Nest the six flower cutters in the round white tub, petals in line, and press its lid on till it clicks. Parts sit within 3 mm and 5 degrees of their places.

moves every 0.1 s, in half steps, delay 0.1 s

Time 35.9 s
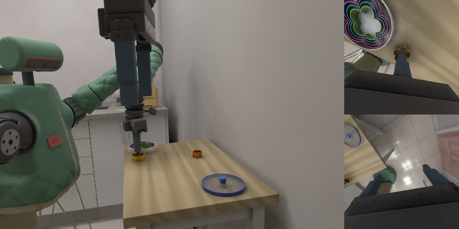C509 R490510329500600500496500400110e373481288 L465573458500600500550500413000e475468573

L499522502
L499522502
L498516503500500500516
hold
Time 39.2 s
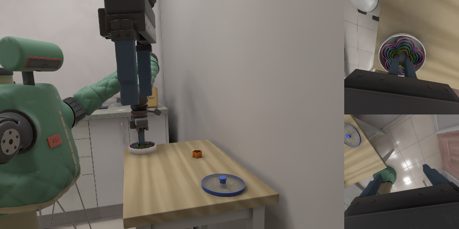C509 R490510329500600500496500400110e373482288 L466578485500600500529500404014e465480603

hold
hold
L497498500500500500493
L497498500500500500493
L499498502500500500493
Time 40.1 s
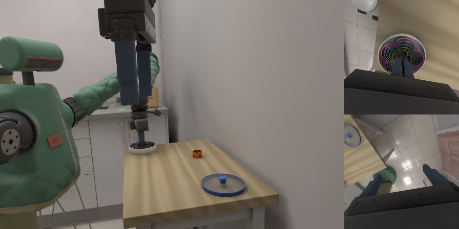C509 R490510329500600500496500400110e373482288 L466578485500600501529501404000e465480603

hold
L498492503
L498484503
L502472501
L507464498e492488497
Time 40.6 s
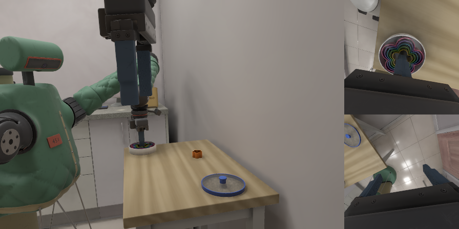C509 R490510329500600500496500400110e373482288 L466576485500600501529501404000e464479604

L522462491500502500500e498488493
L538468483500504500500e509494484
L559478474500506500500e525504473
L577490467500508500500e535510463
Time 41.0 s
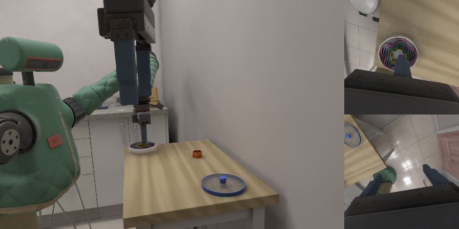C509 R490510329500600500496500400110e373482288 L472569482500600501527501404000e465477601

L587498463498508499500e541514455
L591498461498508499500e543516452
L591498461498508499500e543518449
L591498461500510500500e544520448
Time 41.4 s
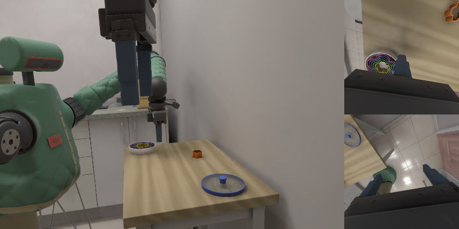C509 R490510329500600500496500400110e373482288 L490569474499600500522500402000e472479593

L591500461501510498500e543522445
L591500461500508497500e543522445
L583506465498508499500e540524450
L574506470498508499500
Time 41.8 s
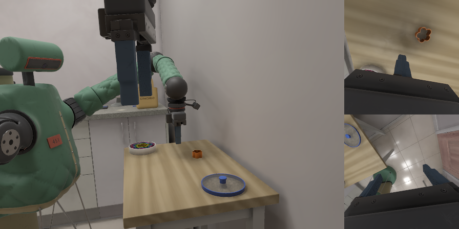C509 R490510329500600500496500400110e373482288 L507569466499600501516501401000e478482585

L561512475
L544508481500504497500
L530508487
L516502495
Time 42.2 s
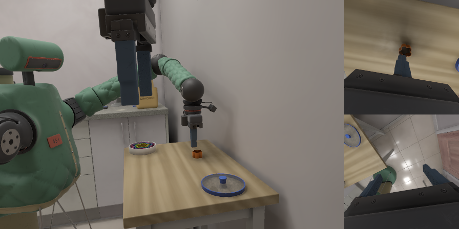C509 R490510329500600500496500400110e373482288 L521572460500600500511500401000e484486577

L506500499
hold
hold
hold
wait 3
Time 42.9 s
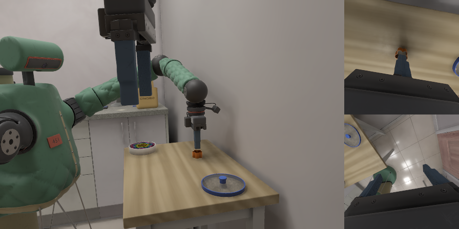C509 R490510329500600500496500400110e373482288 L523572459500600500511500401000e485487576

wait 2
L499504502
L499512502500502500500
L499520502e511514488
L499524502e511514488
L499520502e510514490
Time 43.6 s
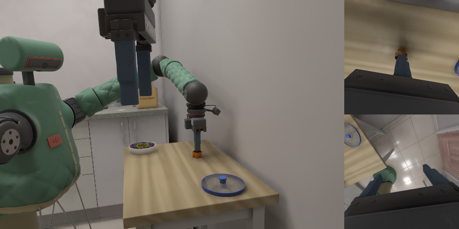C509 R490510329500600500496500400110e373482288 L523576459500600500511500401000e485488576

L496514502499500502510e510514490
L496506502500500500508e509512492
Le508510493
hold
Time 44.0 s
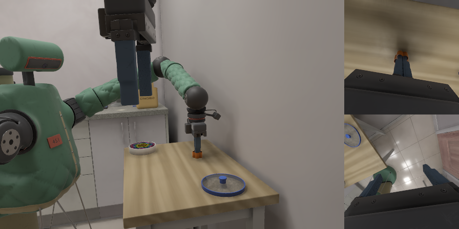C509 R490510329500600500496500400110e373482288 L523579459500600500511500401006e486489576

hold
hold
L492486504
L484474508500504500500
L466458515500508500500
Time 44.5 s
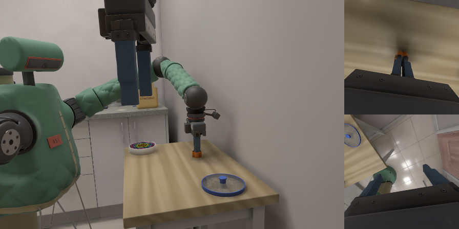C509 R490510329500600500496500400110e373482288 L522577460500600500510500400005e485488577

L449452525500510500500e479480524
L431454533500514500500e473478537
L416466540500518500500e472486544
L409482542499520502500e474496548
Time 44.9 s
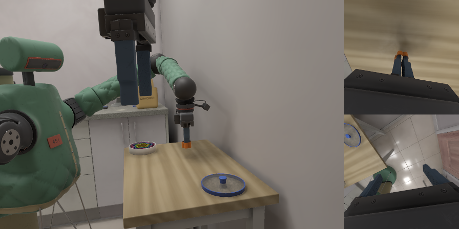C509 R490510329500600500496500400110e373482288 L509568466500600500500500400005e479483585

L406492542499520502500e475500547
L403498543500522500500e474502545
L405498544500522500500e475504544
L405500544502520501500e476506542
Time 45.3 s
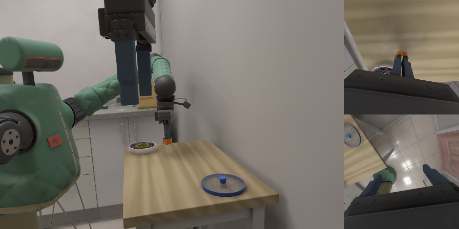C509 R490510329500600500496500400110e373482288 L489568474501600500484500401005e472483596

L409502542502520501500e479506539
L417506538502518501500e481508533
L429506532499516502500e484508528
L444506525499512502500
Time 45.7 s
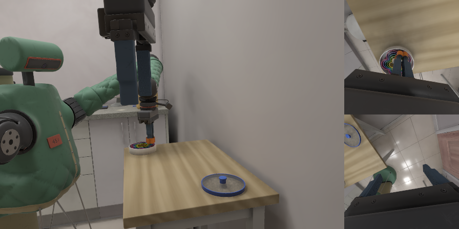C509 R490510329500600500496500400110e373482288 L473569482500600500472500404005e467483604

L458504519500508500500
L475504514500506500500
L485502506
hold
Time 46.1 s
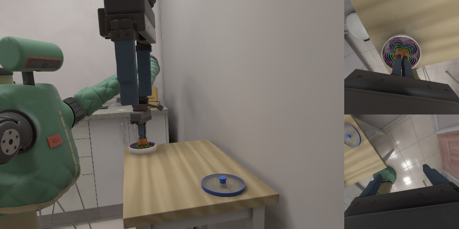C509 R490510329500600500496500400110e373482288 L467570485500600500467500405005e465484607

L496498502
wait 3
L499502502
L499508502
L498516503
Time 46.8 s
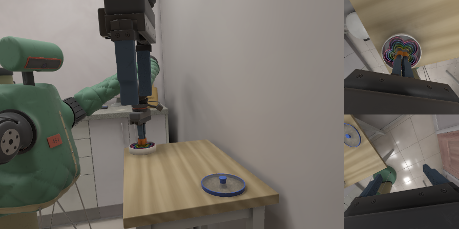C509 R490510329500600500496500400110e373482288 L467570485500600500468500405005e465484607

L498522503
L499526502500500500500
L497524500
L499516502
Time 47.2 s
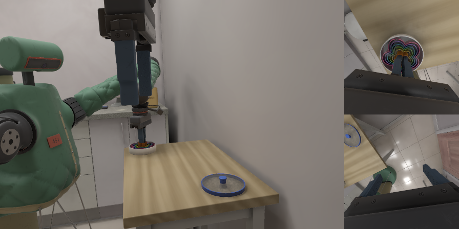C509 R490510329500600500496500400110e373482288 L467576485500600500468500405005e468487606

L499510502
hold
hold
hold
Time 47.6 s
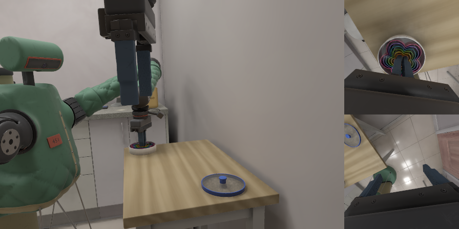C509 R490510329500600500496500400110e373482288 L467578485500600500468500405005e468488606

L499498502500500500495
hold
hold
hold
hold
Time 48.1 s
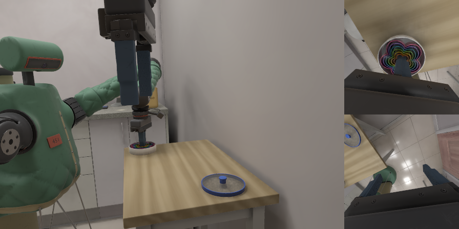C509 R490510329500600500496500400110e373482288 L467578485500600500468500405000e468488606

hold
L498496503
L498492503e499494494
L499486502
L497480500
L500472497
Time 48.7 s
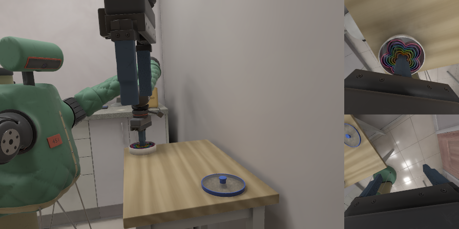C509 R490510329500600500496500400110e373482288 L467576485500600500468500405000e467486606

L505466494
L515466484500500500538
L528470466
L541480448
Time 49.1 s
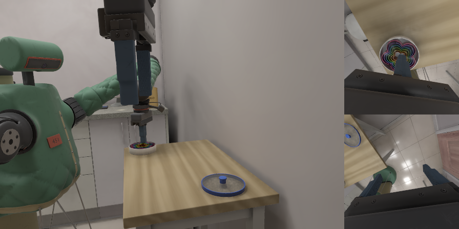C509 R490510329500600500496500400110e373482288 L470569481500600500468500405008e468483603

L553490432e544490423
L559496424
L564498418
L564498418
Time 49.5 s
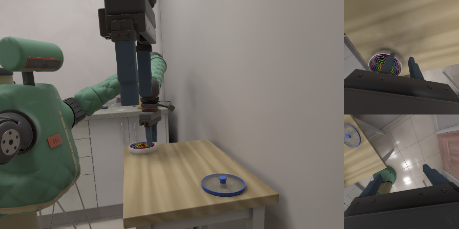C509 R490510329500600500496500400110e373482288 L480569468500600501468500405038e474481591

L566498417e547506410
L565498419e542506409
L566498417e540510410
L565496416e538516409
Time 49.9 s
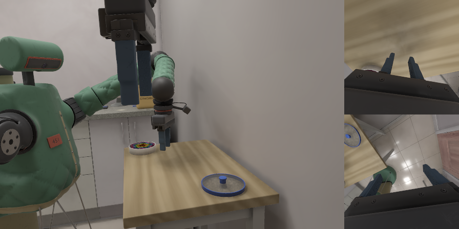C509 R490510329500600500496500400110e373481288 L494569450499600501468500405038e483482574

L565498416e536520407
L565496419e534520408
L565498419e531524408
L566498417e529526404
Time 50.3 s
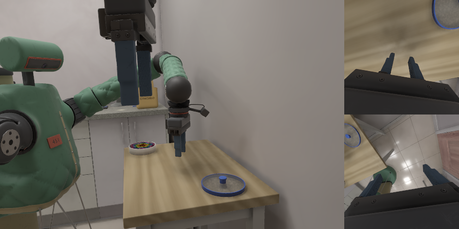C509 R490510329500600500496500400110e373481288 L510569430499600501468500405038e491485552

L565498419e526528405
L565496419e523530402
L562500419e520534403
L558504426e516534408
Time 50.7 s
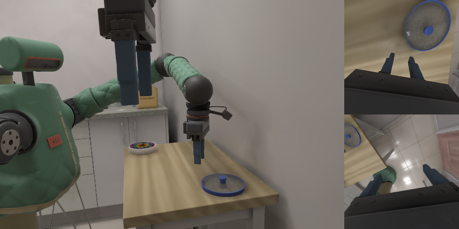C509 R490510329500600500496500400110e373482289 L523569413499600501468500405038e494490534

L553508435
L544510448
L531510461
L519506474
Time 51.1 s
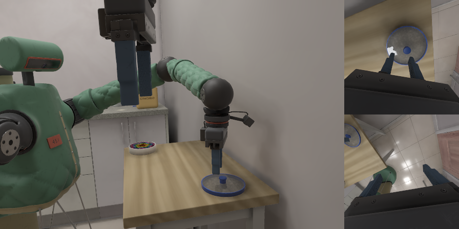C509 R490510329500600500496500400110e373481289 L532571402499600501468500405038e496494523

L510502487
L504498495
hold
hold
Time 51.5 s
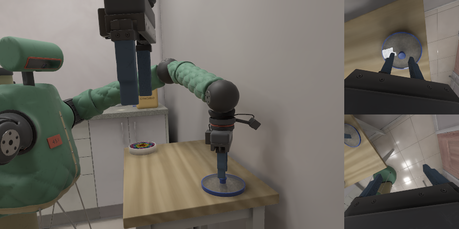C509 R490510329500600500496500400110e373481289 L534572399500600500468500405038e497496519

hold
L499504502
L500510500
L499518502
L499520502e505518484
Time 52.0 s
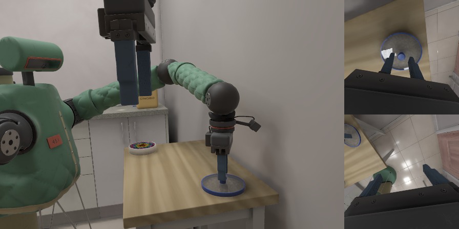C509 R490510329500600500496500400110e373481289 L534574398500600500468500405038e497497518

L498518503
L498512503
hold
L499500502
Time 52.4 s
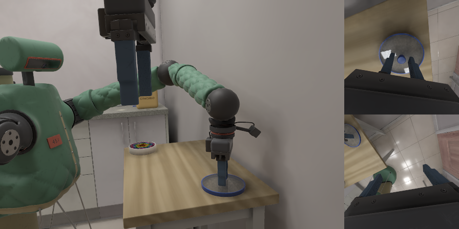C509 R490510329500600500496500400110e373481289 L534578399500600500468500405038e497498518

hold
L499498502500500500476
hold
hold
hold
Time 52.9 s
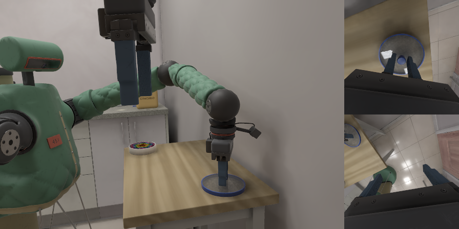C509 R490510329500600500496500400110e373481289 L535578398500600500468500405020e497498518

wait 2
L496496502498500499493
L498496503498500499504
L499496502
hold
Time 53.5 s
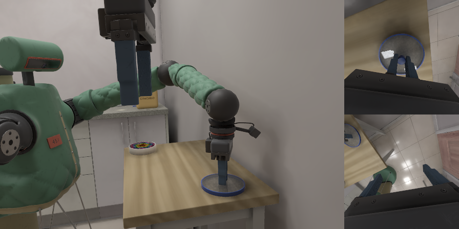C509 R490510329500600500496500400110e373481289 L535578399500600500468500405019e497498518

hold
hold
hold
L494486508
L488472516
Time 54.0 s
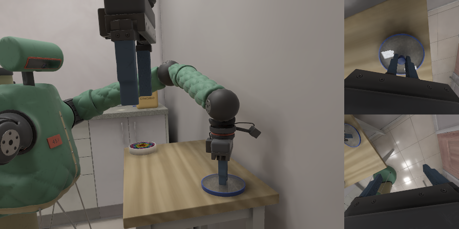C509 R490510329500600500496500400110e373481289 L535578398500600500468500405019e497498519

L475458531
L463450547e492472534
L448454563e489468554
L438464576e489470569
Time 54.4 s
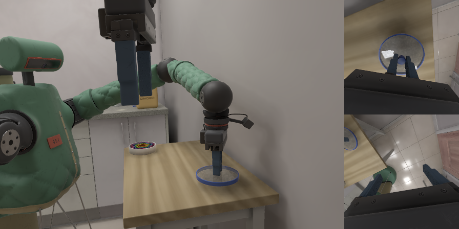C509 R490510329500600500496500400110e373481289 L529570405501600500468500405021e495491529

L432482584502500501490e490480574
L433492587e488486576
L430498587e487490578
L430498587e484492578
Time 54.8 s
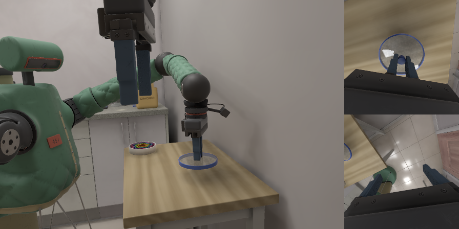C509 R490510329500600500496500400110e373481288 L516567422501600500468500405019e492485547

L430496587e482492578
L431496586499500502504e480494577
L430498587e477496578
L430498587e476498577
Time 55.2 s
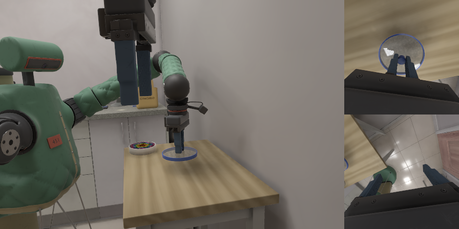C509 R490510329500600500496500400110e373481288 L502567440501600499468500405019e486482565

L430498587e473500577
L432498584e471500573
L431498586
L430498587
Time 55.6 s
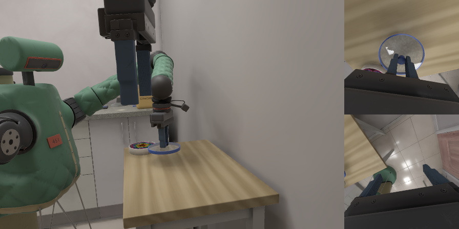C509 R490510329500600500496500400110e373482288 L488567458501600499468500405019e479481583

L432500584
L435502584e461506573
L442502574
L448504563
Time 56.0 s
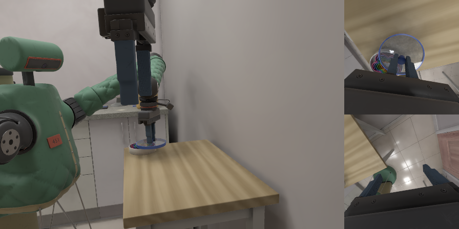C509 R490510329500600500496500400110e373482288 L475568475500600499468499405019e470482599

L459508549
L471506536
L482504524
L490500513
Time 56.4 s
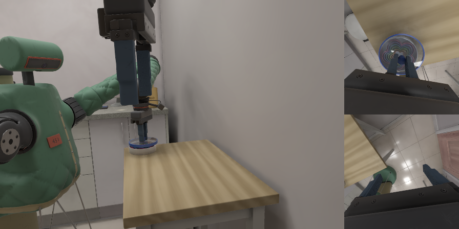C509 R490510329500600500496500400110e373482288 L467569484500600499467499405019e465484607

hold
L498498503
hold
hold
L499502502
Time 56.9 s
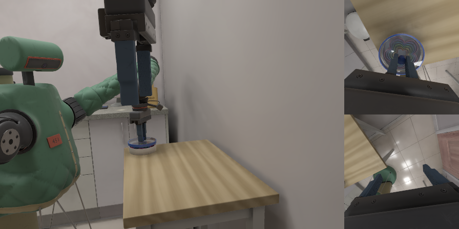C509 R490510329500600500496500400110e373482288 L467569485500600500468500405019e465484608

L499504502503500500500
L497508500
L497508500
L499512502
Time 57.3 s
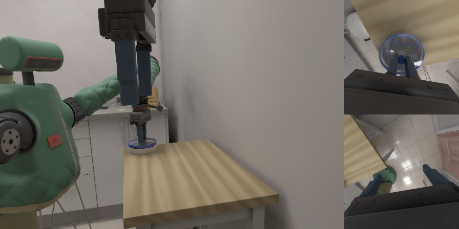C509 R490510329500600500496500400110e373482288 L467571485500600501468501405019e466485606

L498512503e506506495
L498516503e508506493
L497516500
L499522502
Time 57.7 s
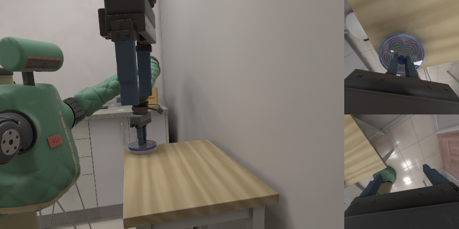C509 R490510329500600500496500400110e373482288 L467573485500600500468500405019e466485606

L499530502
L499532502
hold
L497524500
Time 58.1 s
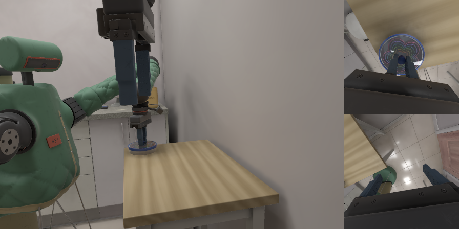C509 R490510329500600500496500400110e374482288 L467574485500600501468501405019e467485606

L497516500
L497508500
L497500500
L497494500
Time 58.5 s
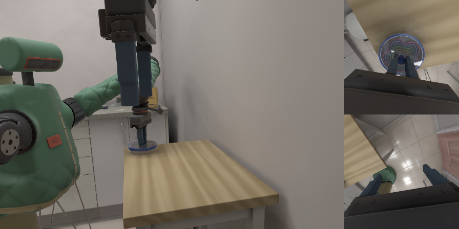C509 R490510329500600500496500400110e374482288 L467573485500600501468501405019e467485606

L497492500
L496490502
hold
hold
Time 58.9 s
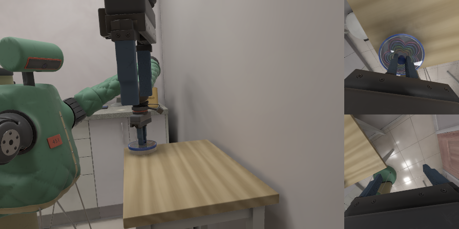C509 R490510329500600500496500400110e373482288 L467573485500600501468501405019e466485606

hold
hold
L499502502
L499506502
hold
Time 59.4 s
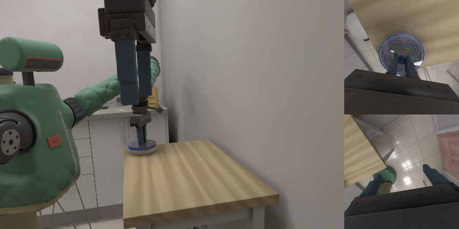C509 R490510329500600500496500400110e373482288 L467573485500600501468501405019e466485606

L499500502500500500521
hold
hold
hold
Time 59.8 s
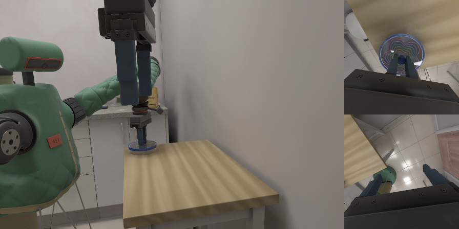C509 R490510329500600500496500400110e373482288 L467573485500600501468501405028e467485606

hold
hold
L498490503498500499520
L498480503e496492499
L497458500e489482502
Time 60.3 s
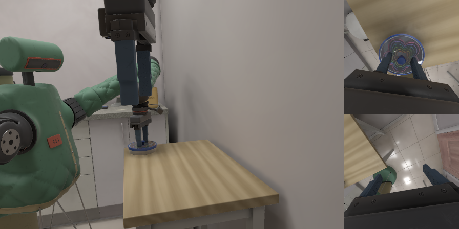C509 R490510329500600500496500400110e373482288 L467573485500600501468501405060e466485607

L497440500e484476501
L499428502e479476504
L499424502e479476504
L499432502e483482502
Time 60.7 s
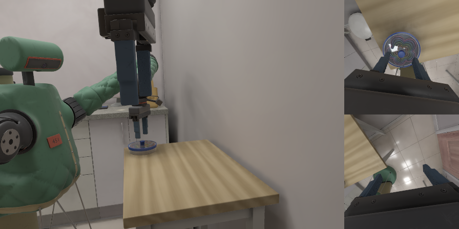C509 R490510329500600500496500400110e373482288 L467560485501600500467501405060e461479608

L498450503e490488500
L498468503e496492499
L499484502
L499492502
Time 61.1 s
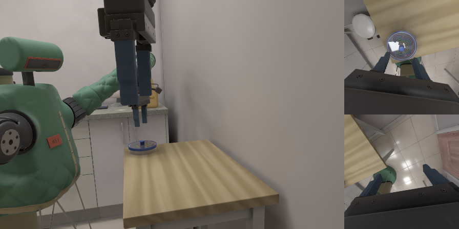C509 R490510329500600500496500400110e373482288 L467552485500600500468501405060e458477609

hold
hold
hold
hold
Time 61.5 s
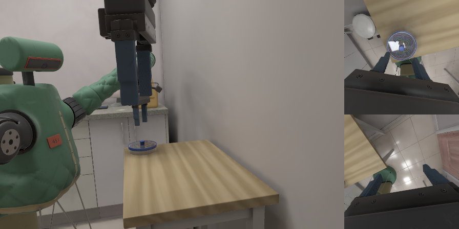C509 R490510329500600500496500400110e373482288 L467551485500600501468501405060e458476609

hold
hold
hold
hold
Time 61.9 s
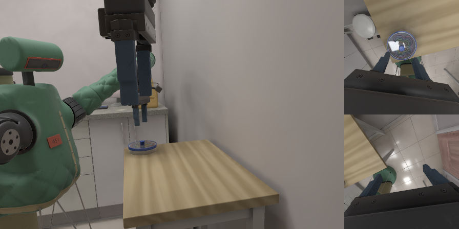C509 R490510329500600500496500400110e373482288 L467551485500600501468501405060e458476609

hold
hold
hold
hold
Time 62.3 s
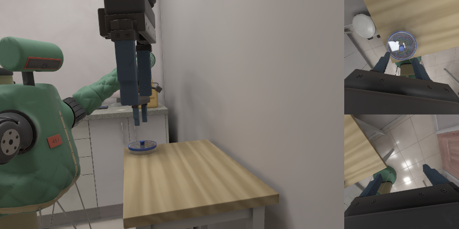C509 R490510329500600500496500400110e373482288 L467551485500600501468501405060e458476609

done
